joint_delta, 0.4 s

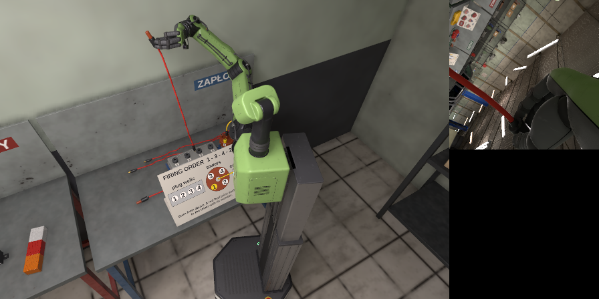R joints 41 100 82 70 45, 384 -392 821, 90 42 10, -44 88 18, 15, tips 13 31 124, 24 61 126, 6 61 125, -10 43 56. Torso joints 840. Base. Camera 214 634 1348, -5 -66 -75, -100 9 -1

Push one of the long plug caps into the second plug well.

R502499499505502486t503523492i497485494m499491496r500500500
